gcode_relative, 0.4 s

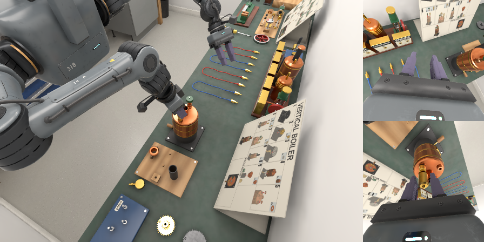R 491 -10 230, 17 30 -94, -88 48 0, 35. L 566 305 257, 61 -35 -71, -50 -87 0, 38. Base. Camera 701 -378 779, -27 50 -82, 89 45 -2

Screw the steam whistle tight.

T1 G91 G1 X1.4 Y1.0 Z1.5 A-15.3 B8.4 C-1.1 S34.6
